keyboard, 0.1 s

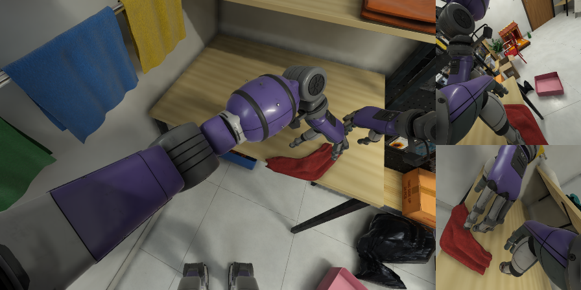R 403 458 319, 22 96 18, -60 -1 80, 28, tips 15 25 124, 22 68 126, 4 69 125, -13 69 122. L 272 462 273, 0 100 -1, -95 0 32, 96, tips 15 11 123, 21 -104 125, 4 -104 125, -13 -105 122. Base. Head 0 58. Camera 1402, 0 85 53, 100 0 0

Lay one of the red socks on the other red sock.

R> middle 0 -1 0
